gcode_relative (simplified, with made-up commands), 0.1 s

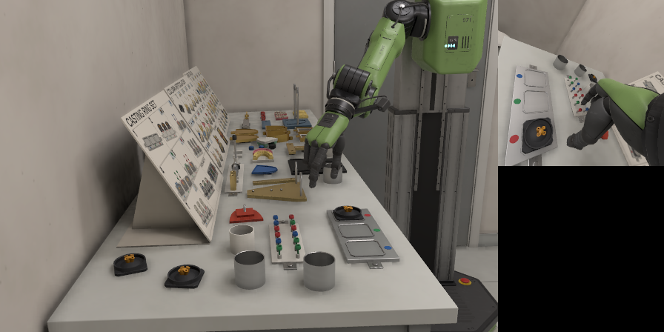R 651 -454 100, -1 -11 -99, 80 -60 5, 48, tips 15 4 124, 15 90 125, 6 43 74, -10 40 66. Base. Camera 1580 -545 406, -96 -7 -28, -6 100 -4

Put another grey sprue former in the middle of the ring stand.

G91 G1 X0.0 Y0.0 Z0.0 A0.0 B0.0 C0.0 S47.8
M100 (base) 4.3 0.0 -0.1
